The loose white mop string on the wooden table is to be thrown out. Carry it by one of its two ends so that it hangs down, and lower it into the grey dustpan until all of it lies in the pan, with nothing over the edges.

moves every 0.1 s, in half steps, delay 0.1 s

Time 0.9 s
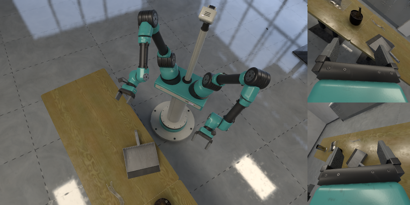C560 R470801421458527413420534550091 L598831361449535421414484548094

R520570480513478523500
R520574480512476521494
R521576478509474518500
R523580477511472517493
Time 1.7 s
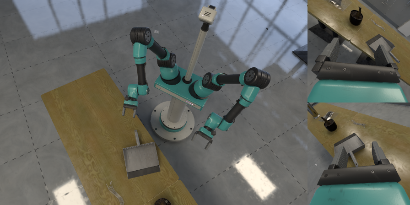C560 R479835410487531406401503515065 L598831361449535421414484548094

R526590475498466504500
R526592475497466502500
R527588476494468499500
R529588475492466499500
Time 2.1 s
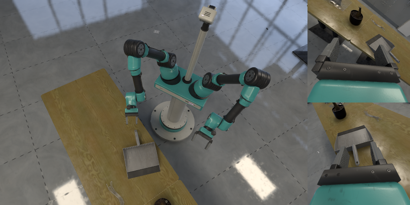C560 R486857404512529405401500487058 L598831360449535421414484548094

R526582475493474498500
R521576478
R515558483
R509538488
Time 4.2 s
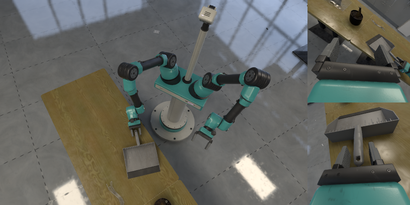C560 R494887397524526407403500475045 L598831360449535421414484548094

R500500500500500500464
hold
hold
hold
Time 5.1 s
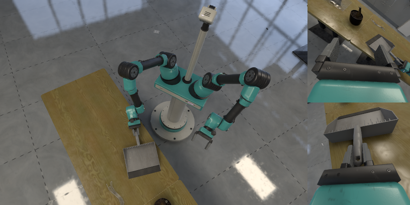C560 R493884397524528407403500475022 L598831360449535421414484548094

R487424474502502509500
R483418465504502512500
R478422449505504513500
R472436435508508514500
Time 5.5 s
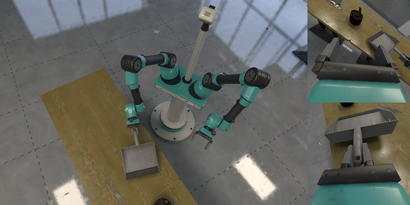C560 R490868390520534408403494476022 L598831360449535421414484548094

R469448425511510511500
R468456421513510507500
R468462416512512506500
R469466418511514504500
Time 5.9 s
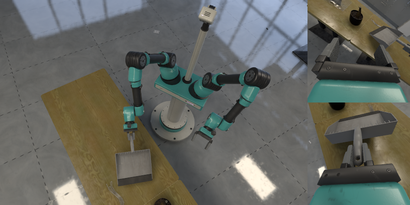C560 R483857374511546412402488482022 L598831361449535421414484548094

R469468418511514501500
R468468413512514499500
R465474413510514497500
R463478414509516495500
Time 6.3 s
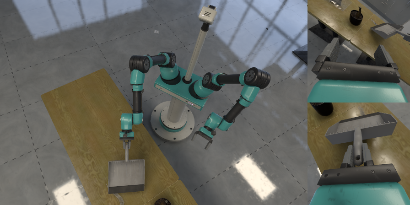C560 R477851358502554416401489490022 L598831361449535421414484548094

R459482415508518494500
R462484418505516491500
R460490422503516490500
R455496423501516489500
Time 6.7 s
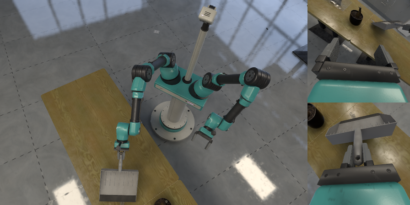C560 R469847337494562422400495503022 L598831361449535421414484548094

R460504432503512490500
R471512447505508496500
R478518456506504501500
R486526465506502501500
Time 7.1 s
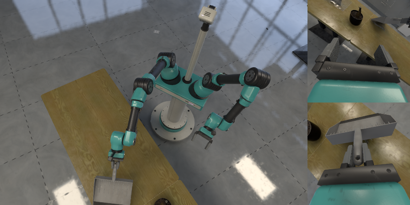C560 R461848324492567426401500511022 L598831361449535421414484548094

R491526479504502499500
R497526487506502498500
R501522494
hold
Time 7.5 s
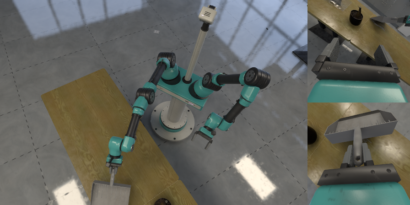C560 R460852319491569428401500512022 L598831361449535421414484548094

hold
hold
hold
R506496508507500499500
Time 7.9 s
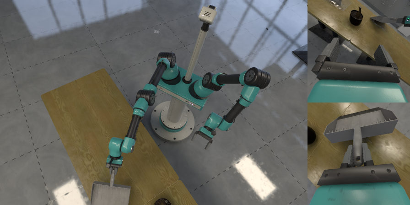C560 R460853319491569428401500512022 L598831360449535421414484548094

R508488514512498499500
R510476520514496499500
R511472524513494497500
R514468527514492499500
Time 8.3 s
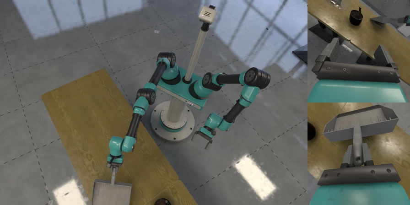C560 R462850322493575434401500511022 L598831361449535421414484548094

R515470529513494500500
R516468533514494499500
R514466537514492499500
R510470543514490499500
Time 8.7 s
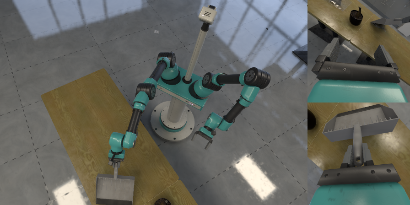C560 R465844329497583444400500505022 L598831360449535421414484549094

R505474549513490500500
R500476556510490500500
R493478559510488500500
R485480562508486501500
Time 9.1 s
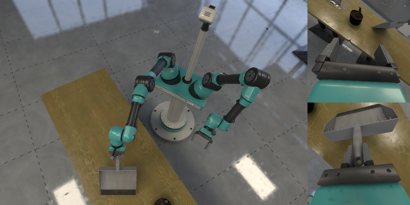C560 R466838341502588453400500497022 L598831360449535421414484549094

R481486566506486501500
R477490571503488500500
R473494572503488500500
R469494575500490500500
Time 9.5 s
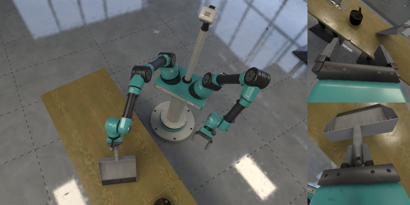C560 R461836356506590457401500487022 L598831360449535421414484549094

R468496573500492500500
R465496576500494500500
R467498574500496500500
R465498576
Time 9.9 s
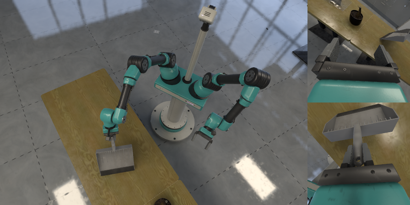C560 R453836375508591459402500481022 L598831361449535421414484549094

R467498574500496500500
R465496576
R468498576
R469498577
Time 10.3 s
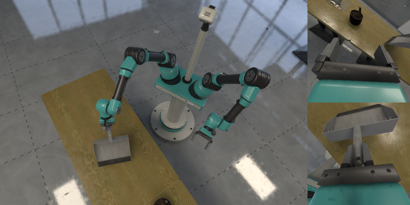C560 R446836391509591459402500479022 L598831361449535421414484549094

R471498576
R469496577
R469498577
R471498576
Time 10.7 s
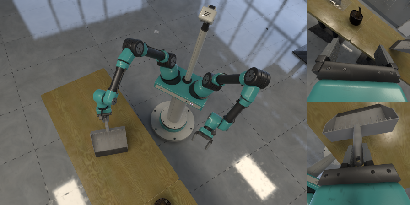C560 R440835406509591459402500479022 L598831361449535421414484549094

R471498576
R473496572
R476498567500500500500
R481498550
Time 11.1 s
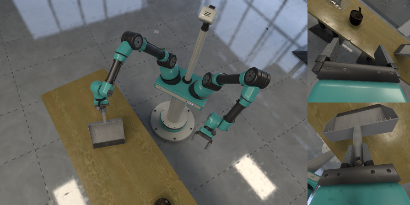C560 R434835422509591459402500479022 L598831360449535421414484549094

R486498531
R494498515
hold
hold
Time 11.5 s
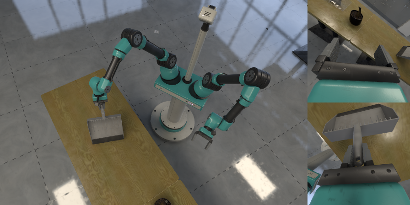C560 R431835428509591460402500479022 L598831361449535421414484548094

hold
R502488496
R504476492498500501500
R518460491495500507500
R537452492489500511500
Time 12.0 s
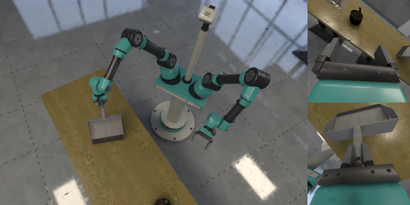C560 R432833427508591460402500479022 L598831360449535421414484548094

R566462487484496515500
R588484482482494516500
R594506477480492516500
R593526476479490512500
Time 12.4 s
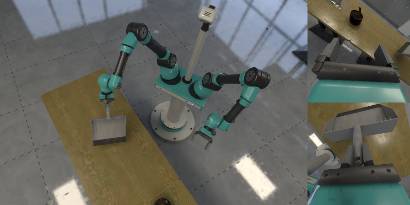C560 R445826425498587451403486478022 L598831360449535421414484548094

R592540474478490507500
R584544475477490506500
R556536484483492501500
R531524491489496499500
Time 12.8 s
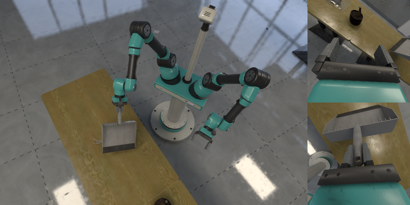C560 R464833419496577436407474475022 L598831360449535421414484548094

R517516492492498499500
R517516492493498498500
R518514491492498496500
R520512490490496497500
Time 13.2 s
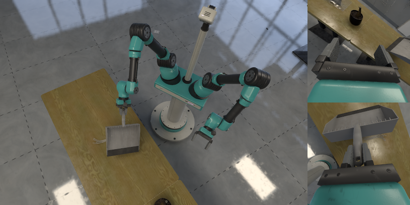C560 R469839418498573432407473475022 L598831361449535421414484548094

R520512490490496497500
R518512491492498499500
R517512492492498499500
R517516489491498495500
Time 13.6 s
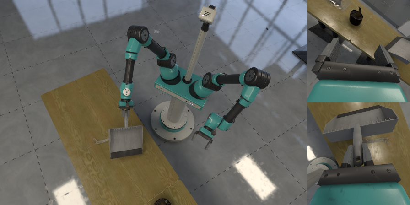C560 R474842416500569428407473474022 L598831360449535421414484548094

R517520486489498493500
R517520486488496494500
R516520488488496494500
R516522488488498494500
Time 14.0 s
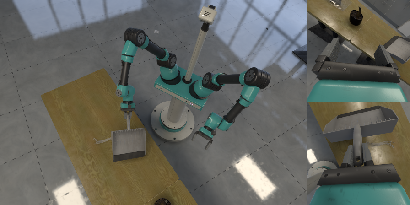C560 R478846413504564423407475474022 L598831360449535421414484549094

R519526485485498491500
R532546475480496485500
R541566465476494478500
R542576460472494474500
